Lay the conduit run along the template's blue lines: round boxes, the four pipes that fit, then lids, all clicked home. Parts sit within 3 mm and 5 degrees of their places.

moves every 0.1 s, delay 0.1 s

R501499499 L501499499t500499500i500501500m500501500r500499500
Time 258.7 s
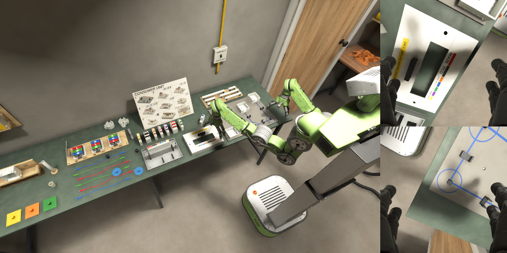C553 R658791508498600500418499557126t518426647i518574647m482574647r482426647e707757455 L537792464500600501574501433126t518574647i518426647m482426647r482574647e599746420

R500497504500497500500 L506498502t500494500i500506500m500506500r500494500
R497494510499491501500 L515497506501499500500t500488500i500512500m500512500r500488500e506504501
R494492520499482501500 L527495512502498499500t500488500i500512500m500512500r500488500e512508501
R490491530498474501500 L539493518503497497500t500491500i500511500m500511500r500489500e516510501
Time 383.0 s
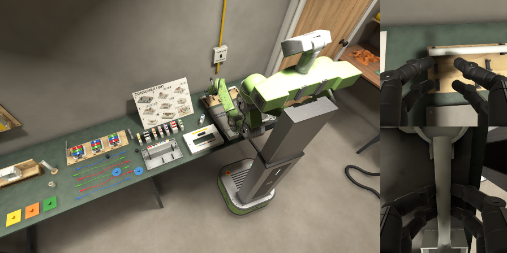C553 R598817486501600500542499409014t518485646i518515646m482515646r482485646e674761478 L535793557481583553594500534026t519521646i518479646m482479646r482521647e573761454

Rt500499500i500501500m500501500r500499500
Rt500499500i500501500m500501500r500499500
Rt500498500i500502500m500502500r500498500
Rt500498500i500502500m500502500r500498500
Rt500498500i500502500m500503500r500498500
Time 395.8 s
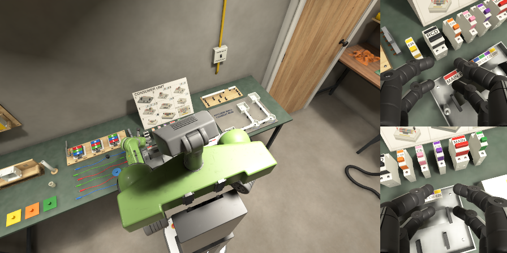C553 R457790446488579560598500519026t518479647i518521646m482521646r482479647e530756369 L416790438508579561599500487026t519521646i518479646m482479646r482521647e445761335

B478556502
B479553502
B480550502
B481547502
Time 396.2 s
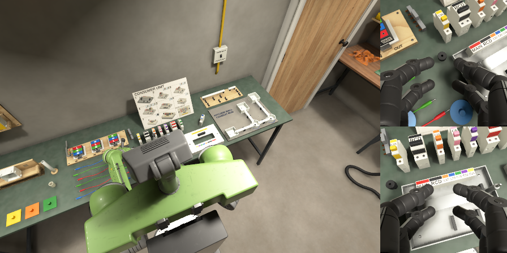C553 R438790428488579560598500519026t518479647i518521646m482521646r482479647e511756351 L397790419508579561599500488026t519521646i518479646m482479646r482521647e426761316

B483544501
B484540501
B486535501
B487531501
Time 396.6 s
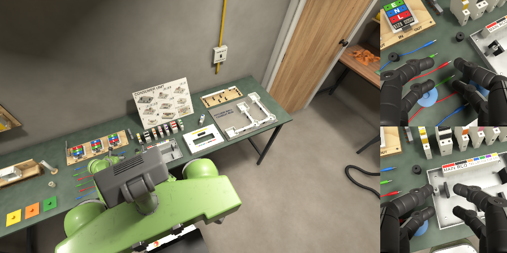C553 R424790413488579560598500520026t518479647i518521646m482521646r482479647e497756336 L382790405508579561599500488026t519521646i518479646m482479646r482521647e412761301

B489527501
B491523501
B493518501
B494514500
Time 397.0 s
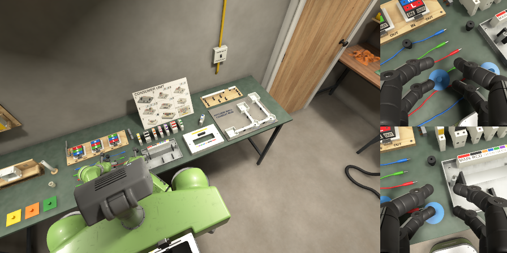C553 R415790405488579560598500520026t518479647i518521646m482521646r482479647e487756327 L373790396507579561599500488026t519521646i518479646m482479646r482521647e402761292

B496510500
hold
hold
hold
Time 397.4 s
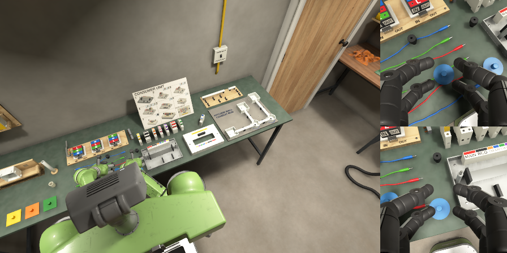C553 R412790402488579560598500520026t518479647i518521646m482521646r482479647e484756324 L371790394507579561599500489026t519521646i518479646m482479646r482521647e399761289

hold
hold
hold
R500500498 L500500499
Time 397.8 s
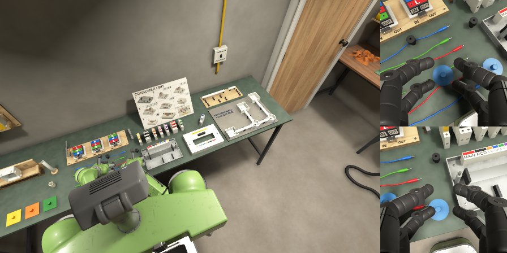C553 R413790403488579560598500520026t518479647i518521646m482521646r482479647e484756324 L371790394507579561599500489026t519521646i518479646m482479646r482521647e399761289

R499507499 L501507501
R497516500 L502516505
R495526501 L502526509
R493533502 L502533511
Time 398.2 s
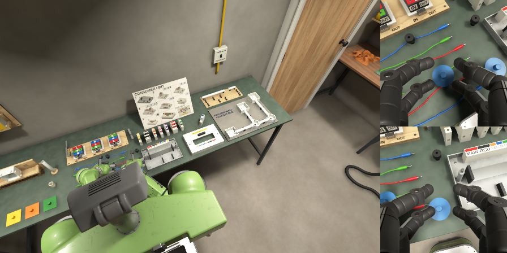C553 R412795403488579560598500520026t518479647i518521646m482521646r482479647e484757324 L371795396507579561599500489026t519521646i518479646m482479646r482521647e399762289

R493534501501499500500 L502533511
R494530500 L502530509
R496525500 L502526505
R498521499 L502522503
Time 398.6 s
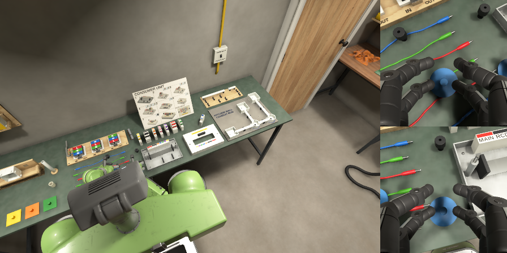C553 R409809403488579560598500520026t518479647i518521646m482521646r482479647e482761325 L372809400507579561599500488026t519521646i518479646m482479646r482521647e398765291

R500518499 L502518501
R501515499t500503500i500498500m500498500r500504500 L501515500t500498500i500502500m500503500r500497500
R501509500t500505500i500495500m500495500r500506500 L501509499t500496500i500504500m500505500r500495500
Rt500505500 L500503499500499500500t500496500i500504500
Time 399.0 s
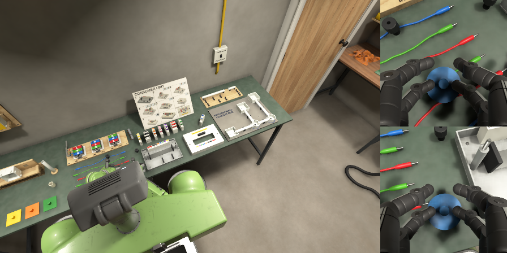C553 R408817403487579560598500521024t518480647i518520646m482520646r482480647e482764325 L372817401507579561599500488025t519520646i518480646m482480646r482520647e398767292

R501501499t500505500i500495500m500495500r500506500 L501500499t500496500i500504500m500505500r500495500
Rt500505500i500495500m500495500 L501501499t500496500i500504500m500505500r500495500
Rt500501500i500499500m500499500r500502499 L501500499t500496500i500504500
R501498499t500503498i500496498m500494497r500506497 L500498499t499500500i500501500m500501500r500499500
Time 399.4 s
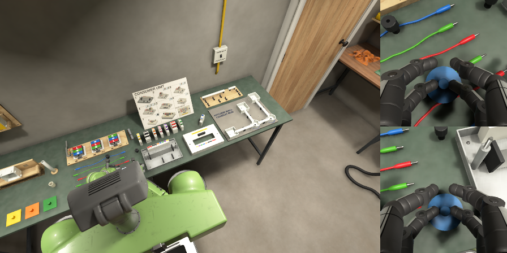C553 R408817403487579560598500521012t518487647i518515647m482516647r482486647e482764325 L372817401507579561599500489015t519515646i518484646m482485647r482515647e398767292

R501487500t500505497i500491496m500490495r500511495 L500487499t500498499i500504499m500505498r500494498
R503473501t500508496i500487495m500486494r500515494 L502474499t500495497i500509496m500511495r500489495
R513461503500502500500i500490496 L513462497t500491496i500513494m500515493r500485493
R526457506500504500500 L526457495t500493497m500514494
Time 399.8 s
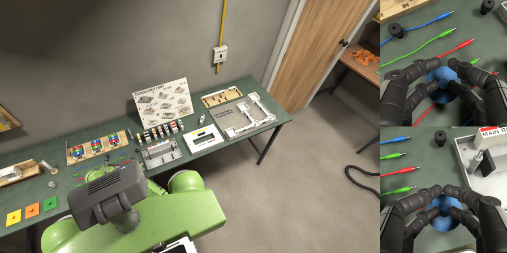C553 R409810404487579560598500520000t518492644i518506643m482514645r482488646e482763325 L373810401507579561599500489005t518511645i518490644m482486646r482513646e399766292

R538462511500505500500t500500501i500501500m500491497r500509496 L538462493i500505498
R547471514501506500500t500496502i500507503m500497500r500503499 L546470492t500501501i500499501m500509497r500491497
R548478515501506499500 L548478492500500500500t500505502i500493503m500503499r500497499
R544483513500506499500t500498500i500503501m500495498r500506498 L543483492
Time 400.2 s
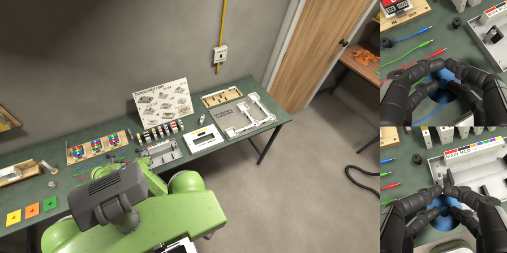C553 R426795409491579561599501513002t518490645i518508644m482515646r482487646e489759322 L389795398506579561599500490000t518509644i518494643m482486646r482513646e402762287

R533488510t500504498i500494497m500488495r500511495 L532488494t500501500i500499500m500509497r500491497
R520492506500503500500t500506497i500491495m500486494r500514494 L519492496t500494498i500508497m500514494r500486494
R509495503i500492497 L509496497i500509496
hold
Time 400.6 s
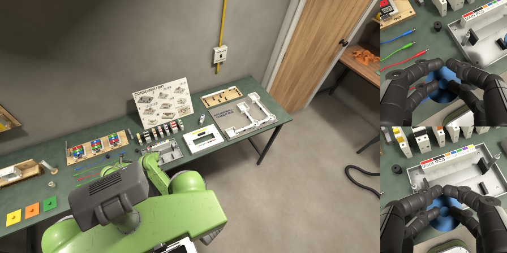C553 R438791413494579561600501508000t518493643i518506642m482514646r482488646e493758319 L401791396506579561599500490000t518509644i518494643m482487646r482513646e404761284

Rt500496502i500505503m500496499r500504499 Lt500498499
Rt500495502i500506502m500497499r500503499 L500499499500499500500t500504501i500494502m500504498r500496498
Rt500496502i500506502 Lt500505502i500493503m500503499r500497499
Rt500502500i500499499m500491497r500509497 L500499499500500500500
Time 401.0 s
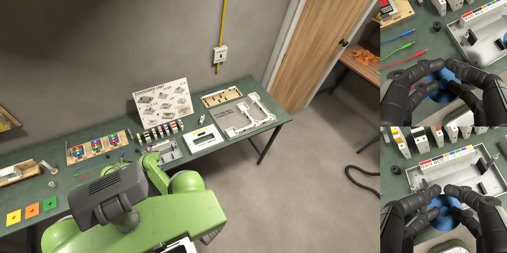C553 R438791413495579561600500508004t518489645i518509644m482515646r482487646e493758319 L401791396506579561600500490000t518509644i518493643m482486646r482513646e404761283

Rt500507497i500491496m500486494r500514494 L500500499t500499500i500502500m500509497r500491497
Ri500491496 Lt500494497i500509496m500514494r500486494
Rt500504498m500487495
Rt500499500i500500501m500491497r500509496 Lr500486494 B500499500
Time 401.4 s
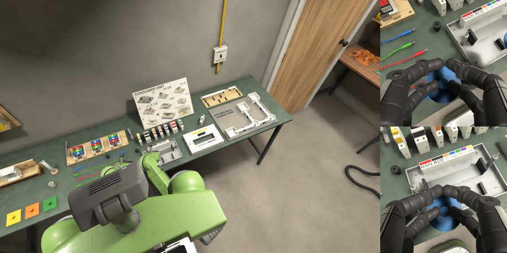C553 R438791413495579561600500508000t518493643i518506642m482514646r482488646e493758319 L401791396506579561600500490000t518509644i518494643m482487646r482513646e404761283

Rt500495502i500506503m500497500r500503499 Lt500501500i500499500m500509496r500490496 B500497500
Rm500497499 Lt500505502i500493503m500503499r500497499 B500496500
Rt500498501i500503501m500494498r500506498 B500495500
Rt500504498i500495497m500488495r500511495 Lt500500501i500499500m500509497r500492497 B500493500
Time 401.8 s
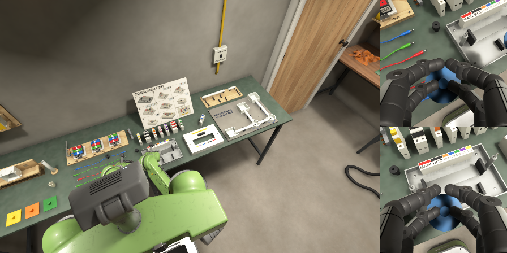C553 R439791414495579561600500508006t518489645i518510645m482515646r482487646e494758320 L402791397506579561600500490003t518511644i518492644m482486646r482513646e405761284

Rt500507497i500491495m500486494r500514494 Lt500494497i500508496m500514494r500486494 B500491500
Ri500492496 Lt500494497 B501491500
Rt500503499m500487495 Lt500496498 B501491500
Rt500496502i500505503m500496499r500504499 Lt500501501i500500501m500509497r500490497 B500490500
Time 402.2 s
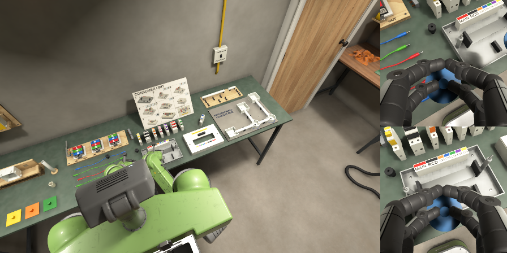C553 R443791415495579561600500508000t518493643i518506642m482514646r482488646e497758321 L406791398506579561600500490000t518508643i518495642m482487645r482513646e408761285

Rt500495502i500506503m500497499r500503499 Lt500505502i500493503m500503499r500497499 B500489500
R501499498 B500490500
Rt500501499i500498499m500492497r500509497 Lt501500500i500499500m500508497r500491497 B500490500
Rt500506497i500491496m500486494r500514494 Lt500494498i500508497m500514495r500485494 B500491500
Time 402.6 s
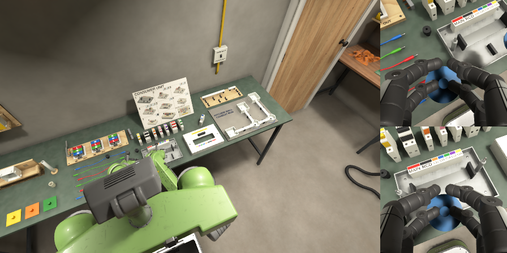C553 R447791417495579561600500508006t518488645i518511645m482515646r482487646e501758323 L410791400506579561600500490006t518512645i518490645m482486646r482514646e412761287

Li500509496 B501492500
Lr500486494 B501493500
Rt500500501i500501500m500491497r500509496 Lt500501500i500499500m500509496r500491496 B500494500
Rt500496502i500507502m500497499r500503499 Lt500505502i500493503m500503499r500497499 B500496500
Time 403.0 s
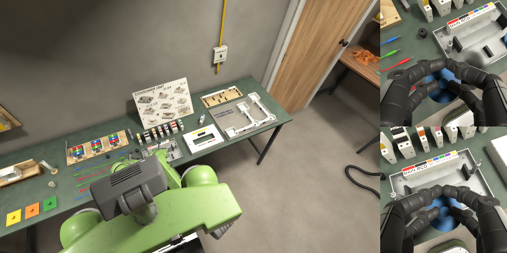C553 R450791419495579561600500508000t518492643i518505643m482514646r482488646e504758325 L413791402506579561600500490000t518508644i518495642m482487646r482513646e415761289

hold
Rt500499500i500502501m500494498r500506498 Lt500502501i500498501m500506498r500493498 B500499500
Rt500504498i500494498m500488496r500512495 Lt500496498i500506497m500512495r500488495 B500499500
Rt500506498i500491497m500486495r500514495 Lt500494497i500509496m500514494r500486494 B500497500
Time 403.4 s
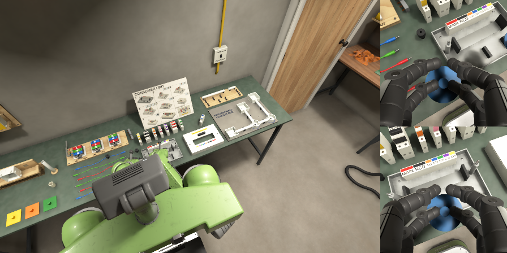C553 R451791419495579561600500508005t518489645i518510644m482515646r482487646e505758325 L414791402506579561600500490006t518512645i518490645m482486646r482513646e416761289

Rt500505498r500514494 B500496500
B500494500
Rt500495502i500506502m500497499r500503499 Lt500501501i500498501m500508497r500492497 B500493500
Lt500505502i500493503m500503499r500497499 B500492500
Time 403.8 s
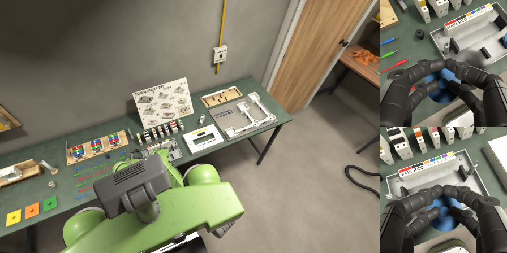C553 R452791420495579561600500508000t518493644i518506643m482514646r482488646e506758326 L415791403506579561600500490000t518508643i518495642m482487646r482513646e418761290

B500491500
Rt500502499i500497499m500491497r500509496 Lt500502501i500498501m500506498r500494498 B500490500
Rt500507497i500491496m500486494r500514494 Lt500495498i500506497m500512495r500488495 B501490500
Lt500493497i500509496m500514494r500486494 B501490500
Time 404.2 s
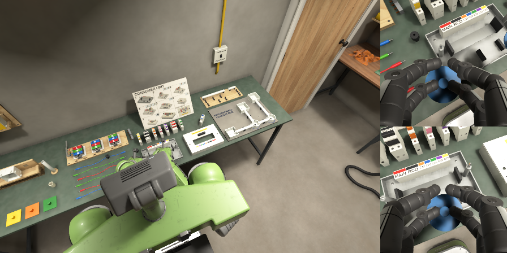C553 R456791421495579561600500508004t518490645i518509644m482515646r482487646e510758327 L419791404506579561600500490006t518512645i518490645m482486646r482513646e421761291

Rm500487495 B500490500
Rt500499501i500501501m500492498r500508497 Lt500498499 B500490500
Rt500495502i500506503m500497499r500503499 Lt500502501i500498501m500508497r500492497 B500491500
Rm500497499 Lt500505502i500493503m500503499r500497499 B500492500
